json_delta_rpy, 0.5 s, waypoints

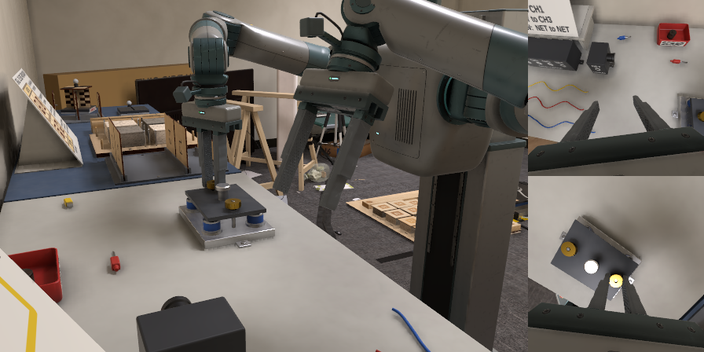R 594 16 72, 0 0 -100, 47 -88 0, 27. L 572 399 169, 45 15 -88, 30 -95 0, 80. Base. Camera 842 933 371, -35 -89 -29, -93 37 -1

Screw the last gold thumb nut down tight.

{"right": {"position": {"x": -0.3, "y": 0.4, "z": -0.1}, "rotation": {"roll": 0.0, "pitch": 0.0, "yaw": -71.6}, "grip": 0.17}, "left": {"position": {"x": 0.2, "y": -0.1, "z": 0.1}}, "base": {"forward": -0.1, "left": 0.0, "turn_left": 0.0}}
